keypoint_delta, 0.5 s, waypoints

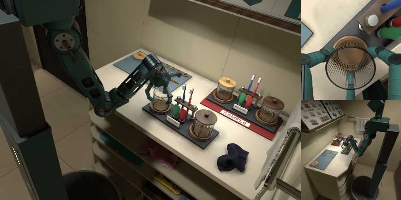R 113 742 932, 16 99 2, -39 8 -92, 76, tips 0 -47 152, 40 23 152, -40 23 152. Base. Camera 821, 5 63 77, 100 -8 0

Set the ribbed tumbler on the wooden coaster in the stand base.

R500497501502500505497500493t500497500i503502500m497502500 B500500500
